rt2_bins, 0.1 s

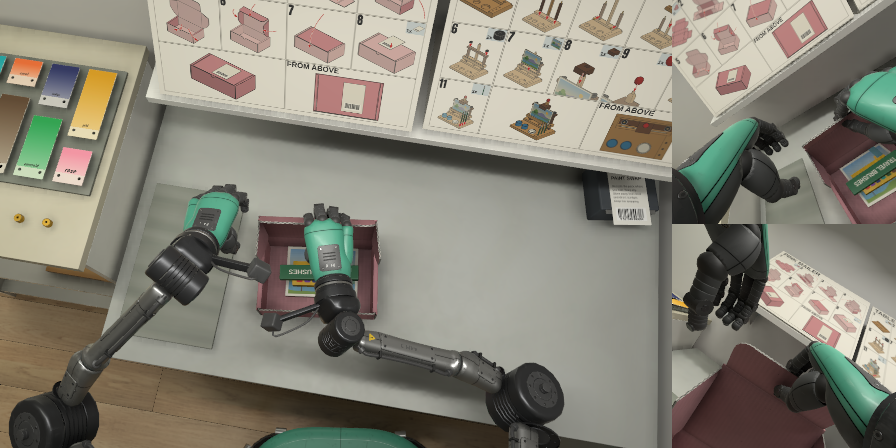R 592 63 1051, 64 15 -75, 75 8 66, 0, tips 16 39 124, 22 51 126, 5 49 125, -13 48 121, -27 49 109. L 567 184 1088, 11 -8 -99, -99 8 -11, 48, tips 15 -15 124, 21 -79 125, 4 -79 125, -12 -80 121, -28 -82 110. Base. Camera 286 15 2018, 30 1 -95, 3 -100 0

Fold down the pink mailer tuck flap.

0 128 128 126 131 109 128 254 128 128 128 128 128 128 128 128 128 128 128 128 128 128 128 134 111 122 132 138 131 125 128 128 128 128 128 128 128 128 128 128 128 128 128 128 128 128 128 128
